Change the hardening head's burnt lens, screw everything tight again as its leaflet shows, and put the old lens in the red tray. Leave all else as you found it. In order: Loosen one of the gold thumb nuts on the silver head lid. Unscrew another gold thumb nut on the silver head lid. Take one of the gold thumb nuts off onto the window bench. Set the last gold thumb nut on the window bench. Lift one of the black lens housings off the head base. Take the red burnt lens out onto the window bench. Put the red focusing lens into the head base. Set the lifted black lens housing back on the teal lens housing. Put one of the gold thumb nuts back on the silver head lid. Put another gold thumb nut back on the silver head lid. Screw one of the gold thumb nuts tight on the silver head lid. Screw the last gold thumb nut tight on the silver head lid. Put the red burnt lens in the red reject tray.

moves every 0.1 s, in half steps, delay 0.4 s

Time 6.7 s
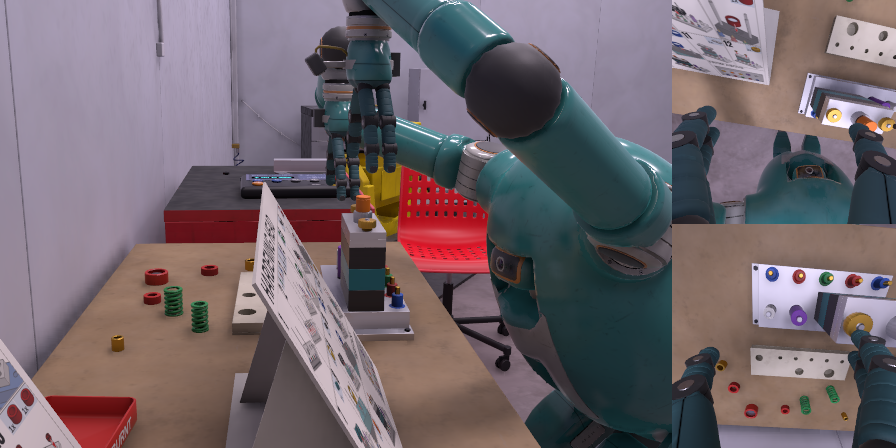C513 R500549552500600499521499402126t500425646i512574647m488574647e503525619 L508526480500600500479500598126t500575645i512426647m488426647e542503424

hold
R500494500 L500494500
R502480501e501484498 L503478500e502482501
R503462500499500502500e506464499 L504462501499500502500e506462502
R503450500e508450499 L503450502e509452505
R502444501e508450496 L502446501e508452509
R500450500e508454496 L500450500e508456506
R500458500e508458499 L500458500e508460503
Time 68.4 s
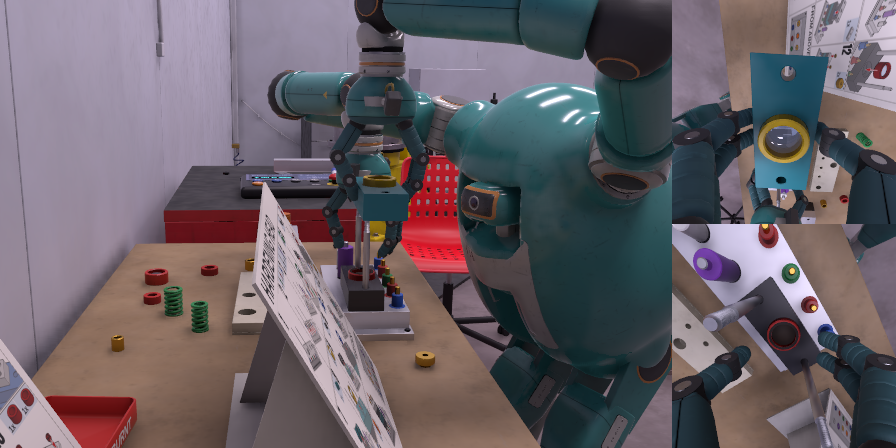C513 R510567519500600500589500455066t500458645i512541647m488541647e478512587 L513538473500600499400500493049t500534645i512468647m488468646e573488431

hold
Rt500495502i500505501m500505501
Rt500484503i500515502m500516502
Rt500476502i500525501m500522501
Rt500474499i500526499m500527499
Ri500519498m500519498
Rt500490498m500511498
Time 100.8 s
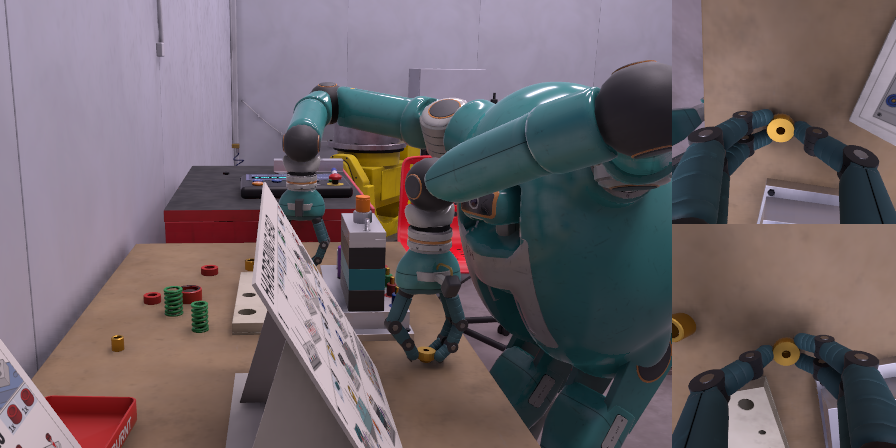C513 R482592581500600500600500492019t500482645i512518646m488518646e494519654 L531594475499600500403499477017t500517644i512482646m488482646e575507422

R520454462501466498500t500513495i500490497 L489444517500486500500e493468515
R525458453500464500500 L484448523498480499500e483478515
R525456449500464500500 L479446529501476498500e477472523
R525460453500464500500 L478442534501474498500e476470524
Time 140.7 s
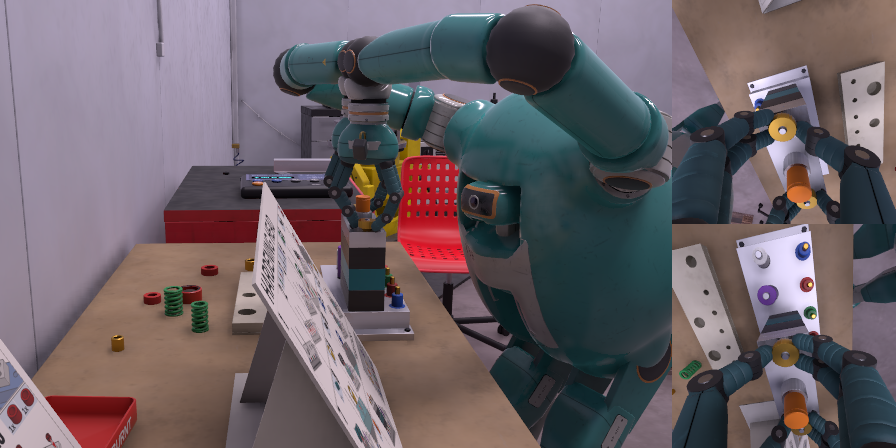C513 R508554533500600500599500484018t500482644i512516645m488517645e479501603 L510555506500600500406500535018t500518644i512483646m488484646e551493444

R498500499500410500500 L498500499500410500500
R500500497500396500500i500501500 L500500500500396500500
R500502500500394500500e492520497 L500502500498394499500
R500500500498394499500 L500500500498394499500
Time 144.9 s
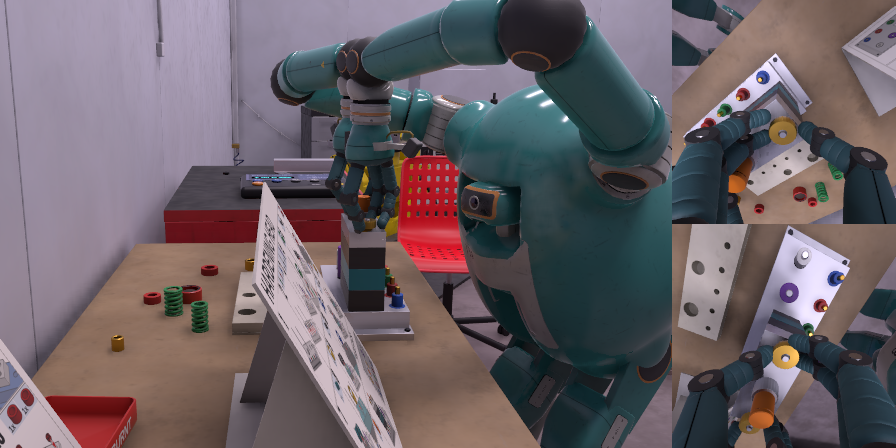C513 R508554533500600501585500552016t500482644i512512645m488518646e478506601 L511555505500600500440500420025t500523644i512479646m488481646e554486445

R504500495500546500500 Lt500497501i500504501
R503500492500556500500e504484498 L499502502500502500500t500495499i500503499m500504499
R503500492499546502500t500525487m500475489 L500502500500506500500t500482492i500513495m500514495
R502500491499530502500 L500502500500510500500t500470484i500522490m500524490
R500500497501486498500 L501498498500498500500t500468481i500524488m500524489
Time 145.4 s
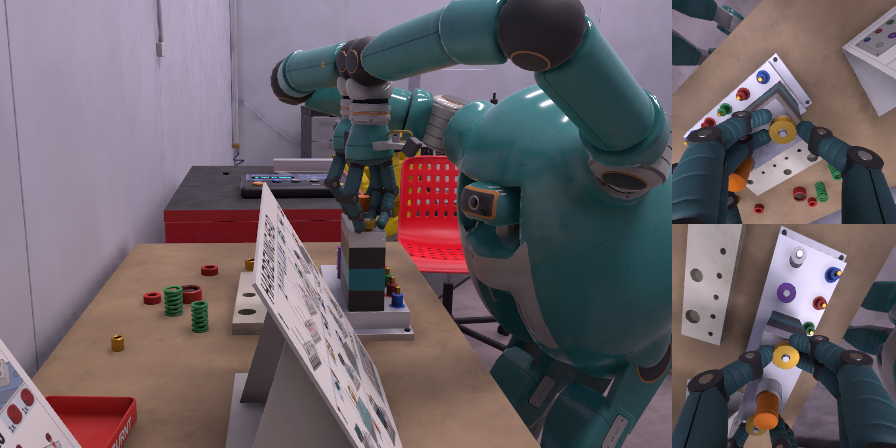C513 R508554533500600501591500542016t500482644i512513645m488518646e478505601 L511555505500600500440500420023t500521645i512481646m488480646e554486446

Lt500467481i500524489m500525489
R501500498500494500500 L500498500t500468482
R501500498i500485494
hold
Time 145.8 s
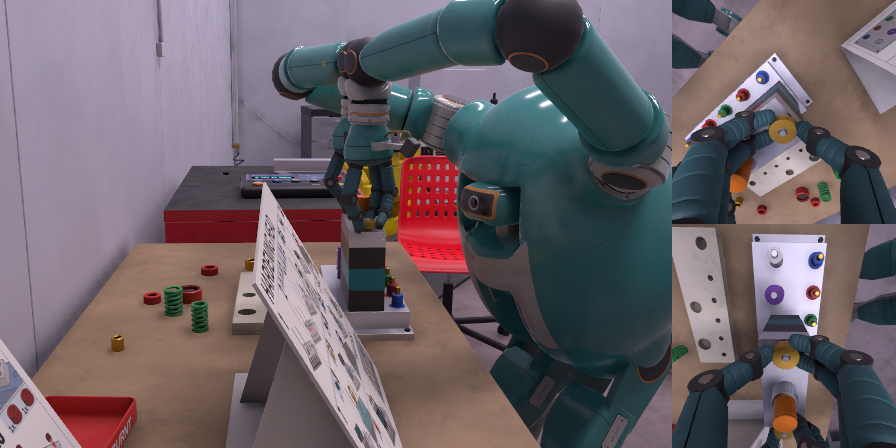C513 R508554534500600501599500512016t500482644i512513645m488518646e478503601 L511555505500600500437500422018t500519645i512484645m488483645e554487446

R501500498500508500500t500526487m500474488 L501498498500506500500t500470483
R501500496500520500500 L501498498500518500500
R501500496499534502500 L501498498500534500500
R501500496500548503500 L501498498500548500500
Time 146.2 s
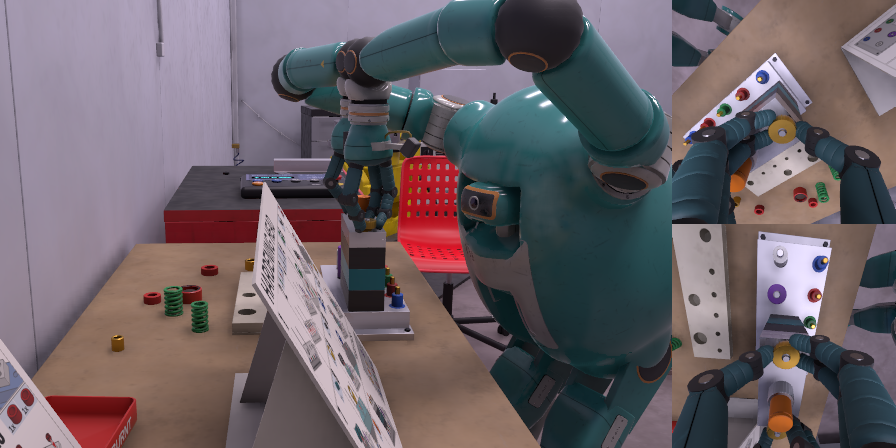C513 R508554534500600502598499522016t500483644i512513645m488518646e478504601 L510555505500600500440500420016t500518644i512484645m488483645e554486446

R501500498500496500500 L501500498500496500500
Ri500489495m500472487
hold
hold
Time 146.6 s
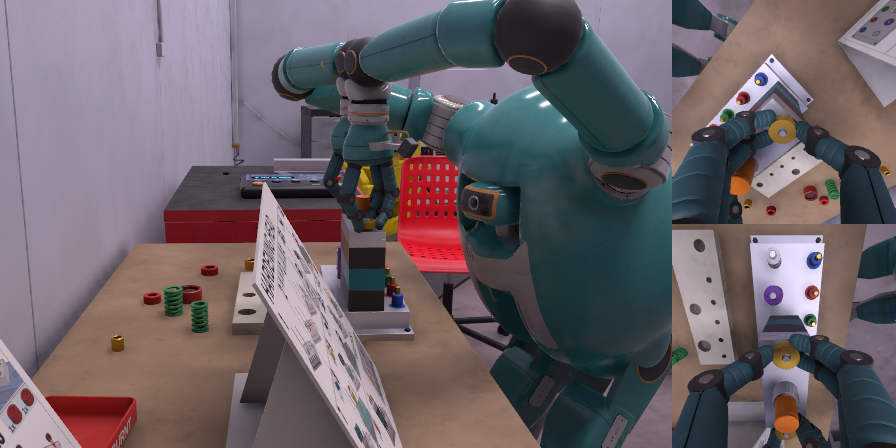C513 R508554534501600502600499509016t500483644i512512645m488519646e478503602 L511555505500600500429500429016t500518644i512484645m488484645e553488445

hold
R502498491t500522489i500491496m500476489 Lt500471485i500522491m500523490
R503498487496498502500t500510497i500496499m500489497
R503498487t500499500i500501500m500501500
R503498487497492500500
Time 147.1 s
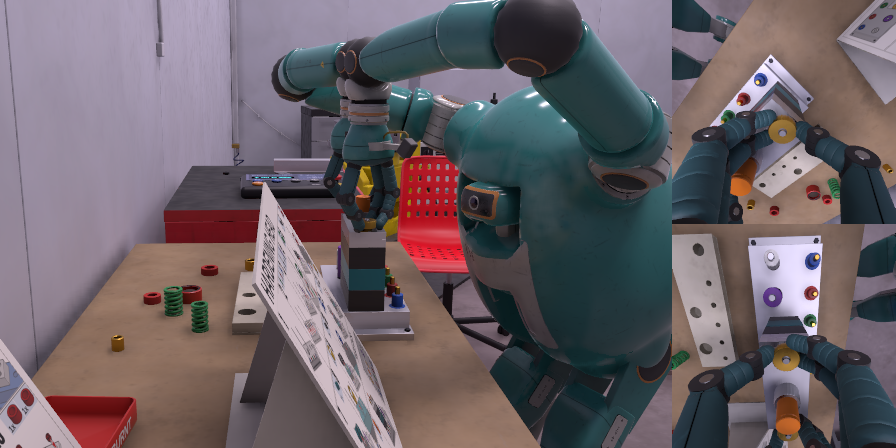C513 R508554534501600502600499510015t500483644i512510644m488519646e478504602 L510555505500600500430500428016t500518644i512485645m488483645e553488445

R503498487497462500500t500499499i500501499m500502500
R503498490497428500500t500499499i500502499m500503500e498508493 Lt500472486i500521491
R502498491498414499500t500498499m500503500e497512495 Lm500522490
R502498491498410499500t500500499i500499499m500500499e496516492
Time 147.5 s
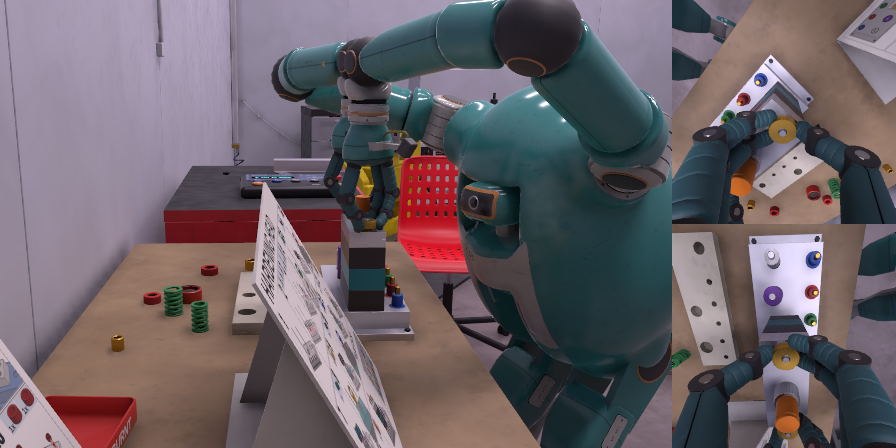C513 R508554534500600501599500510017t500481645i512512645m488520646e478504602 L511555505500600500430500428016t500518644i512485646m488484645e553488445

R501500496498408499500t500501500m500499500e497516490 Lt500473486i500520491
R500502497500416500500t500502500i500495499
R500500497499448502500i500494498
Ri500493498
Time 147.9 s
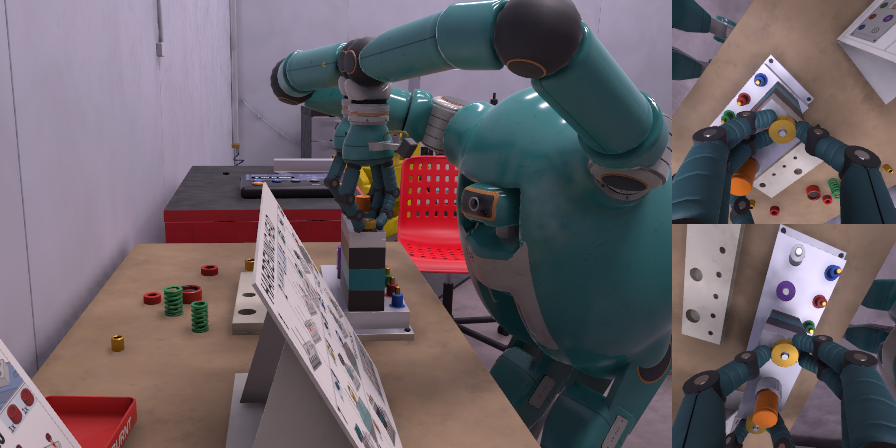C513 R508554533500600500585500552024t500478644i512517645m488522646e478506601 L511555505500600500430500428017t500518644i512485646m488483645e553488445

R498500499i500492498
R498500499500500500500i500491497
Ri500491497
Rt500496502i500499501m500497501 L501500498500502500500
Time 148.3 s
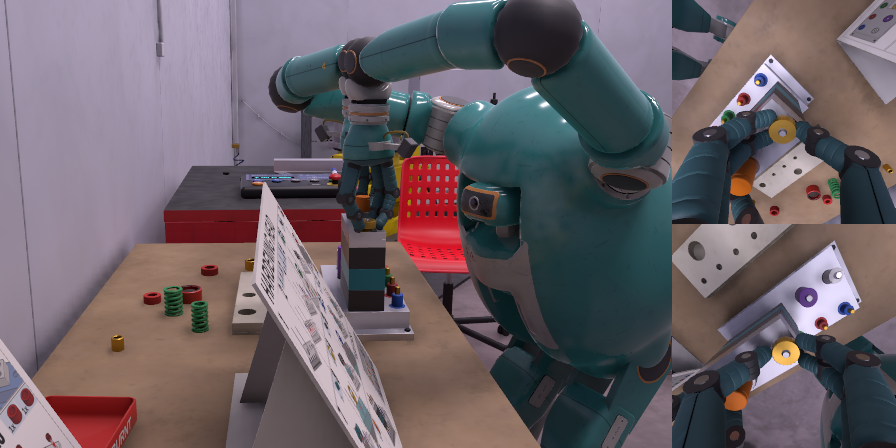C513 R509554532500600500544500590024t500480644i512519646m488522646e477509599 L511555505500600500430500428017t500518644i512485646m488483645e553488445

R498500499i500502501m500496500 L501500498500512500500
Ri500502501m500495500 L501500498500526500500
R497500500t500506499i500496499m500496499 L501500498500542500500
R498500499500502500500t500521492i500485495m500486495 L501500498500554500500
R500500500500514500500t500532484i500475489m500476489 L501500498500558500500e498508496
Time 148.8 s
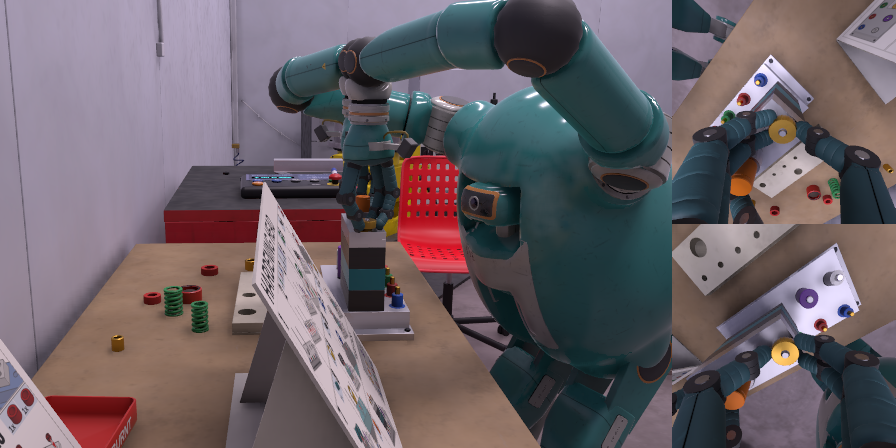C513 R509554533500600500543500590024t500479644i512518646m488521646e477509599 L511555505500600500430500429017t500518644i512485646m488483645e553488445

R500500500500498500500t500531482i500474488m500473487 L500500500500480500500
Rt500531482i500473487m500472486
Rm500473487
hold
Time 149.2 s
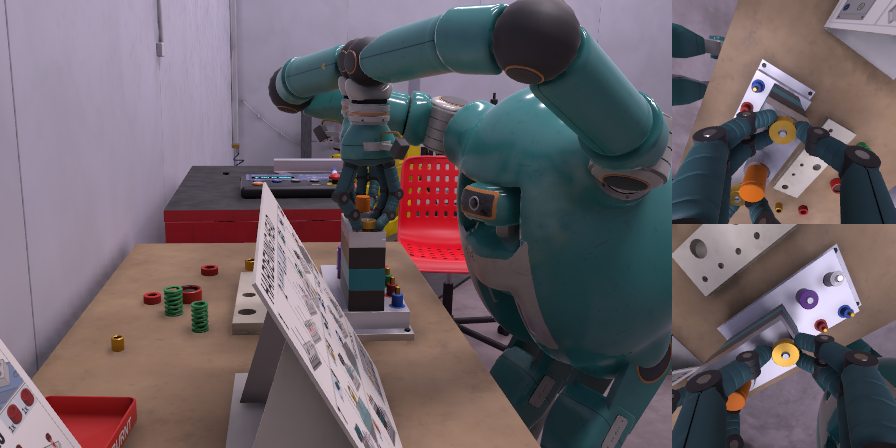C513 R508554533500600500543500590020t500481645i512517646m488518647e477509600 L511555505500600500413500452016t500518644i512486645m488484645e553490444

hold
R500498500500514500500t500526487i500477490m500477490 L499500502t500484494i500510496m500514495
R500498500500530500500t500525488i500478491 L499500504t500499500i500501500m500501500
R501498498500544500500t500526487i500477490 Lt500501500i500499500m500499500
R501498498500550500500t500528485i500476489m500475489 L499500504t500502500i500498500m500498500
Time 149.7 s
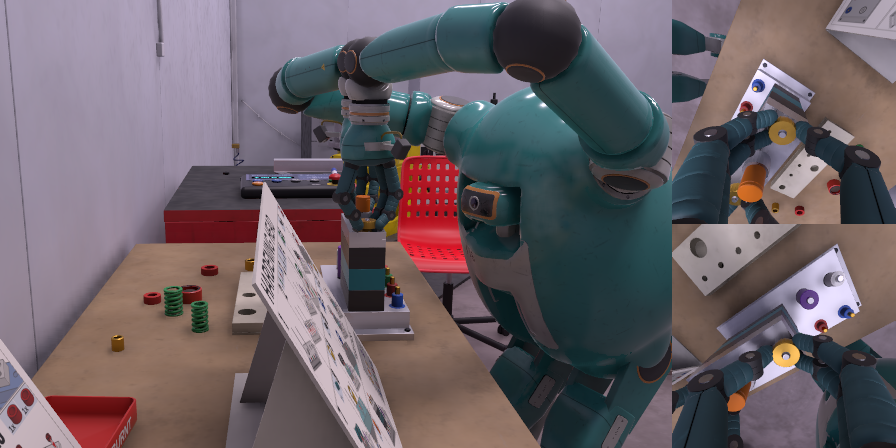C513 R508554533500600500542500591017t500483644i512516646m488517646e477510600 L511555505500600500417500444016t500518644i512486645m488483645e553489445

R501498498500540500500 Lt500503500i500497500m500496500
R504498495499528502500t500527486i500479491m500475489 L499500502t500503500i500497500m500496500
R504498495499522502500t500526486i500481491 Lt500503500
R501500498500500500500t500525487i500483492m500476489 L501500498i500498499
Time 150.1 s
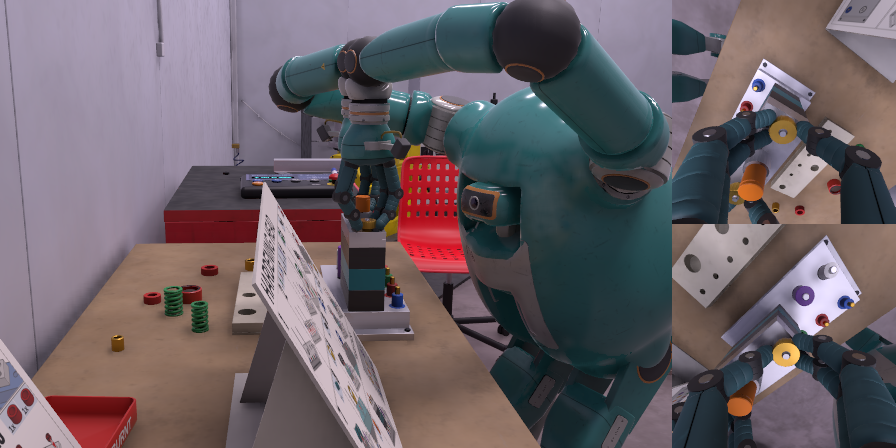C513 R508554533500600500559500580017t500482644i512516646m488517646e477509600 L511555505500600500417500444020t500520645i512484646m488482646e553489445

Lt500500499
Lt500500499i500497500m500499500
Lt500501500i500496501m500498500
Lt500502501
